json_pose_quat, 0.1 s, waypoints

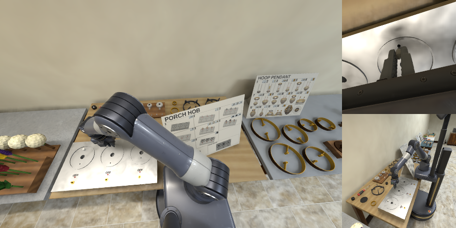R 308 490 102, -1 0 -100, -1 -100 0, 10. Base. Camera 14 149 778, 59 -5 -81, -9 -100 0
{"arm": {"position": [0.308, 0.490, 0.102], "rotation": [0.000, 1.000, -0.003, -0.003], "gripper": 0.010}, "base": [0.000, 0.000, 0.000]}

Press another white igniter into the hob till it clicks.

{"arm": {"position": [0.308, 0.490, 0.093], "rotation": [0.001, 1.000, 0.001, -0.001], "gripper": 0.000}, "base": [0.001, 0.000, 0.000]}
